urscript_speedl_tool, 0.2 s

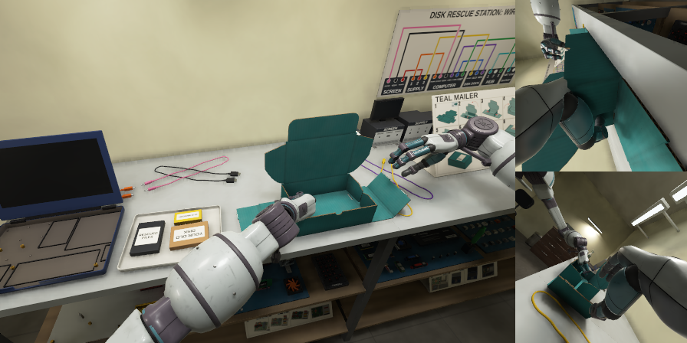R 456 470 662, -69 73 1, -69 -65 -30, 67, tips 22 15 153, 30 102 155, 6 102 154. L 87 551 603, -26 44 86, -96 -1 -29, 0, tips 24 -43 134, 28 -61 134, 8 -58 77. Base. Camera 586, -1 58 81, 100 2 0

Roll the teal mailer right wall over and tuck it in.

speedl(in_tool([0.001, -0.095, 0.039, 0.00, -0.18, -0.16]), a=5) # right
rq_move(111) # right
set_thumb([0.000, 0.000, 0.000]) # right
set_index([0.000, 0.000, 0.000]) # right
set_middle([0.000, 0.000, 0.000]) # right
speedl(in_tool([0.000, 0.000, 0.000, 0.00, 0.00, 0.00]), a=5) # left
rq_move(255) # left
set_thumb([0.000, 0.000, 0.000]) # left
set_index([0.000, 0.000, 0.000]) # left
set_middle([0.000, 0.000, 0.000]) # left
set_base([0.000, 0.000, 0.00])
